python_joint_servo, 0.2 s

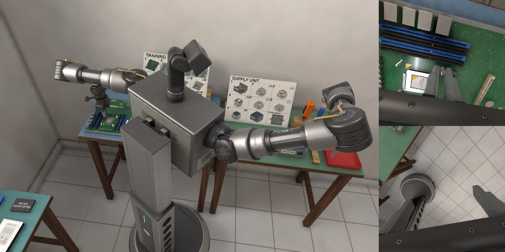R joints -15 130 15 114 -69 33 131, 400 -490 1266, 0 0 -100, 0 -100 0, 110. L joints 94 118 -135 102 -50 -10 16, 85 655 890, 0 0 -100, 82 57 0, 11. Torso joints 877. Base. Camera -523 -547 2129, 53 44 -73, 67 -74 4
right.servo_j([-0.260, 2.265, 0.255, 1.989, -1.196, 0.575, 2.284])
right.gripper.move(0.110)
left.servo_j([1.649, 2.056, -2.359, 1.775, -0.869, -0.170, 0.278])
left.gripper.move(0.011)
torso.move(0.877)
base.move(0.000, 0.000, 0.000)

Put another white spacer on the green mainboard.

left.servo_j([1.659, 2.051, -2.380, 1.767, -0.856, -0.171, 0.276])
left.gripper.move(0.008)
